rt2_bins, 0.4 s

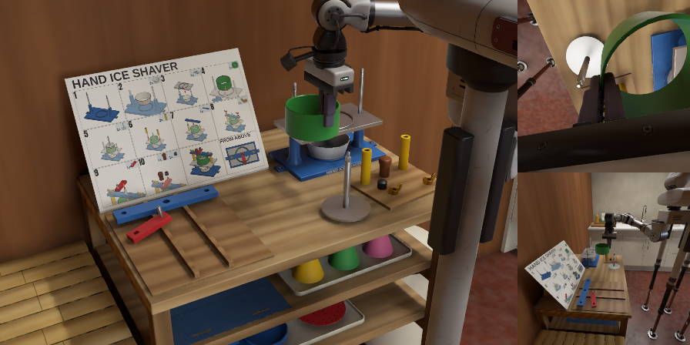R 620 62 205, 0 1 -100, 100 4 0, 4. Camera -430 697 740, 80 -36 -47, -43 -90 -2

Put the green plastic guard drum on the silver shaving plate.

0 175 58 122 128 128 128 255
